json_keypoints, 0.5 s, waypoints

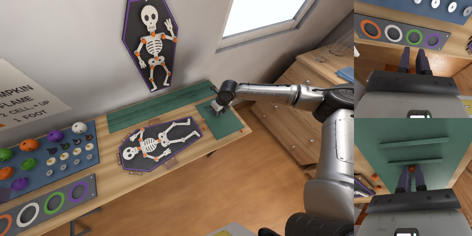R 491 -352 20, 0 -1 -100, 19 -98 1, 13. L 358 481 179, 0 0 -100, 9 -100 0, 18. Camera 222 -21 590, 46 -16 -87, -32 -95 0
{"right": {"points": [490.6, -351.3, 139.8, 487.7, -336.0, 19.7, 494.0, -368.7, 20.0]}, "left": {"points": [357.9, 481.0, 298.8, 359.6, 462.1, 178.8, 356.0, 499.7, 178.8]}}

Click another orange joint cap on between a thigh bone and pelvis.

{"right": {"points": [487.1, -338.9, 167.8, 484.7, -328.8, 47.8, 488.5, -348.4, 47.8]}, "left": {"points": [357.7, 480.6, 299.2, 359.4, 461.6, 179.2, 355.9, 499.3, 179.2]}}
